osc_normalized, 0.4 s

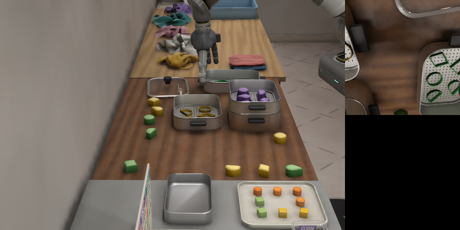R 526 -295 115, -8 -5 -100, -32 -94 8, 152, tips 0 -107 166, 30 106 168, 0 106 168, -30 106 169. Base. Camera 972 1703 788, -14 -91 -39, -99 16 -2

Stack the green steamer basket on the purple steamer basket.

[-0.533, -0.419, -0.084, 0.047, -0.084, 0.083, -1.00, 0.000, 0.000, 0.000, 0.000, 0.000, 0.000, 0.000, 0.000, 0.000, 0.000, 0.000, 0.000, 0.000, 0.000, 0.000]
